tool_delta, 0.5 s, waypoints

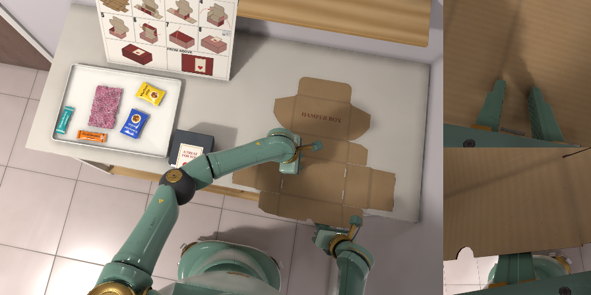R 298 1138 8, -19 86 48, 95 28 -13, 0. L 237 1106 198, 43 90 -5, -13 1 -99, 28. Base. Camera 1923, -1 98 22, 100 1 0

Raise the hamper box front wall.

R546490456509473504501 L497501506500499500499 B500500500
